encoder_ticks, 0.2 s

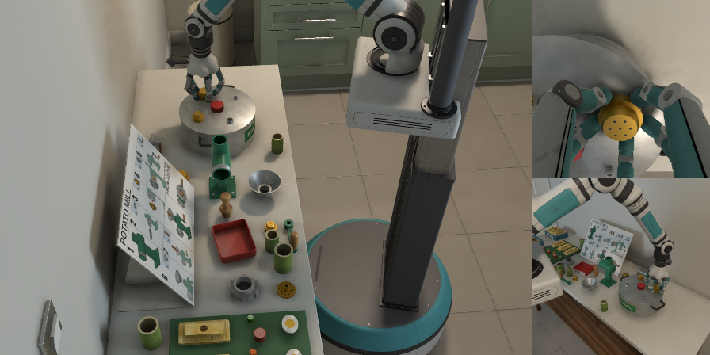R joints 10 53 90 2 38 120, 633 -94 116, 0 2 -100, -66 -75 -1, 45, tips 0 -30 148, 27 -7 147, 18 23 147, -13 29 147, -30 -9 147. Torso joints 835. Base. Camera 154 1493 1380, 12 -70 -71, -98 -18 1
2161,2646,3072,2070,2478,3411,45,0,-30,148,27,-7,147,18,23,147,-13,29,147,-30,-9,147,835,0,0,2048

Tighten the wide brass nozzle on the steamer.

2161,2619,3083,2083,2495,3384,46,0,-32,147,29,-9,147,20,24,147,-14,30,147,-32,-9,147,835,0,0,2048
